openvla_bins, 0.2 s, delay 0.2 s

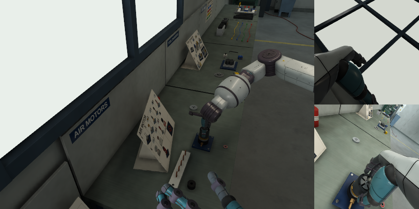R 286 150 1335, -1 81 59, 37 -54 76, 69, tips 22 13 154, 33 102 155, 10 102 155. L 74 167 460, -51 -62 60, 76 0 65, 119, tips 21 14 152, 30 -130 154, 6 -130 154. Base. Camera 1003, -2 -82 -58

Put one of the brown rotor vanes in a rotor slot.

129 116 120 128 128 128 147 128 128 128 128 128 128 128 128 128 128 128 128 128 128 128 255 128 128 128 128 128 128 128 128 128 128 128 128
